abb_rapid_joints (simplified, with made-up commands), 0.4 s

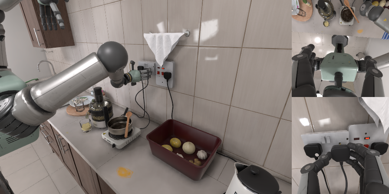R joints 123 30 -132 108 -18 -64 -130, 763 -146 443, 100 -1 0, -1 -100 1, 42, tips 0 -29 144, 23 27 146, 0 30 146, -23 19 146. L joints 169 8 -126 69 34 115 -5, 337 6 733, 0 0 -100, 0 -100 0, 126, tips 0 76 145, 23 -74 147, 0 -74 147, -23 -74 147. Torso joints 853. Camera 52 -816 698, 66 63 -41, 68 -73 -5
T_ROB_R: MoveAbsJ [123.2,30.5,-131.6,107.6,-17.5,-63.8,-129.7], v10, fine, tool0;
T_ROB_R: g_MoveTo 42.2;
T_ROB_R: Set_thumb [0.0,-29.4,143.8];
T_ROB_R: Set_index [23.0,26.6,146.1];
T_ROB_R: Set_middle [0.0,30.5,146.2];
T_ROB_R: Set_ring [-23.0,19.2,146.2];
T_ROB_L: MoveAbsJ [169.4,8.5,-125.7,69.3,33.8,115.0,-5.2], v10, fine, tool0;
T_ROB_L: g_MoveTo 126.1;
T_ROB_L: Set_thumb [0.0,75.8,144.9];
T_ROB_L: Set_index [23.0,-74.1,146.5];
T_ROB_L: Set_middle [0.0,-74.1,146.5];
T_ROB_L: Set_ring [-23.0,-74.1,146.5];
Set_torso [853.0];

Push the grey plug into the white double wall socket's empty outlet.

T_ROB_R: MoveAbsJ [122.9,29.9,-131.8,106.6,-17.1,-63.4,-129.7], v20, fine, tool0;
T_ROB_R: g_MoveTo 27.5;
T_ROB_R: Set_thumb [0.0,7.6,126.8];
T_ROB_R: Set_index [23.0,4.0,139.1];
T_ROB_R: Set_middle [0.0,5.6,138.2];
T_ROB_R: Set_ring [-23.0,-3.4,137.2];
